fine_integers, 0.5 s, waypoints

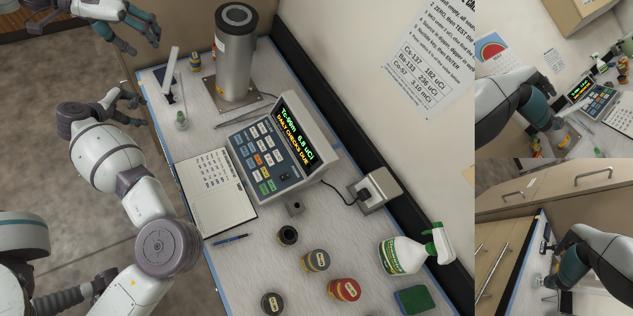R 548 501 112, 71 -13 -69, 25 97 8, 38, tips 21 17 153, 21 98 155, 9 54 93. L 614 497 381, 47 -22 -85, -76 40 -52, 59, tips 22 -18 154, 30 -98 155, 6 -98 154. Camera 571 -130 921, 23 38 -90, 91 -41 6
54812,50066,11239,3334,23153,-328,3846,2118,1744,15317,2122,9813,15470,878,5447,9301,61368,49727,38095,-14411,23574,-6429,5943,2161,-1797,15358,2997,-9757,15488,583,-9804,15430

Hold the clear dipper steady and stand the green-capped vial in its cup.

54884,50067,11233,3338,23164,-332,3796,2111,1740,15317,2117,9780,15473,874,5377,9240,60801,50064,38812,-14440,23617,-6414,6045,2181,-1772,15359,2993,-9784,15489,587,-9842,15424
